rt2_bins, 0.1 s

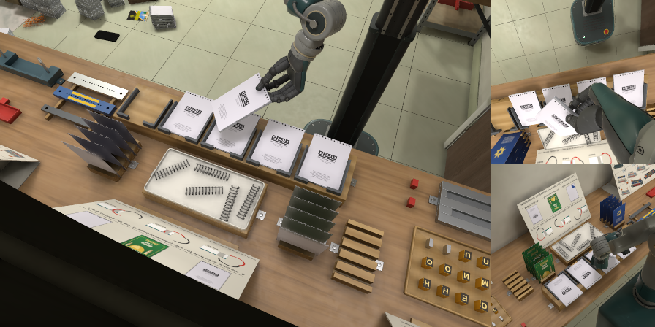R 408 -281 204, 53 -68 -51, -35 38 -86, 1, tips 16 39 124, 22 56 126, 2 54 125, -12 52 121, -27 51 108. Base. Camera 949 -110 817, -46 -18 -87, -38 93 1

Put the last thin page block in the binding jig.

0 124 114 122 119 119 151 255 128 128 128 128 128 128 128 128 128 128 128 128 128 128 128 128 128 128
